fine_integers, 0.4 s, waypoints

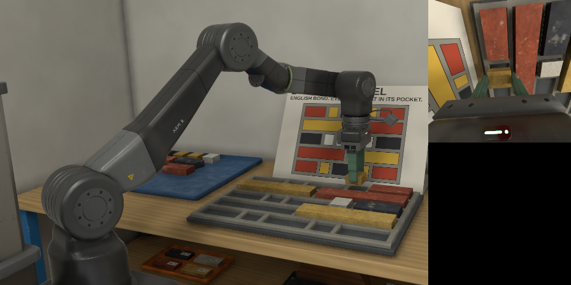R 676 -336 68, 0 0 -100, -100 1 0, 49. Base. Camera -540 -657 440, 83 51 -22, 51 -86 -6
67583,-33582,6799,22049,-22356,-57,4931,0,0,0

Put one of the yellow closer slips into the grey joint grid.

67640,-33677,6616,22068,-22388,5,3935,2,-17,0
